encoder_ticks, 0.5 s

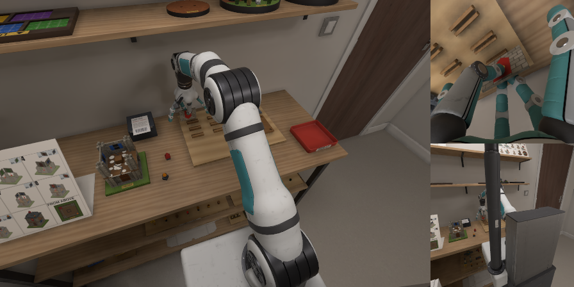R joints -6 43 68 0 63 4, 743 68 109, 9 1 -100, 100 3 9, 2, tips 0 -8 146, 89 -29 145, 6 7 148, -6 7 148, -89 -29 145. Torso joints 624. Base. Head -18 49. Camera 18 163 717, 62 -20 -76, -30 -95 0
1985,2539,2822,2050,2770,2091,2,0,-8,146,89,-29,145,6,7,148,-6,7,148,-89,-29,145,624,0,0,2048,1847,2610

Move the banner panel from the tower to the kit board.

2007,2586,2776,2049,2764,2074,0,0,2,140,89,-29,145,-1,-2,140,2,-4,140,-90,-29,145,624,0,0,2048,1848,2609
